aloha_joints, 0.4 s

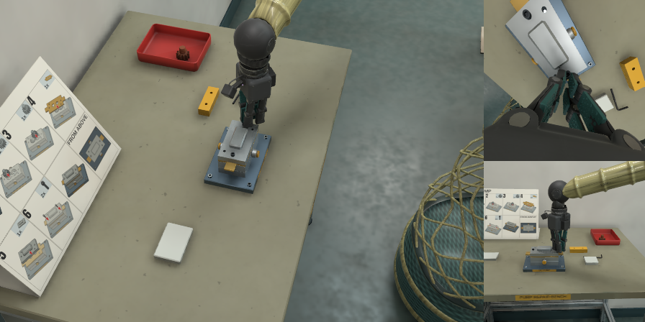R joints 123 14 54 83 126 72 34, 819 24 98, 0 -1 -100, 32 -95 1, 8. Torso joints 504. Camera 931 1039 1132, -6 -65 -76, -100 8 0
[2.141, 0.251, 0.949, 1.446, 2.202, 1.256, 0.590, 0.07, 0.504]

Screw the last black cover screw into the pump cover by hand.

[2.101, 0.286, 1.011, 1.444, 2.140, 1.295, 0.219, 0.21, 0.504]
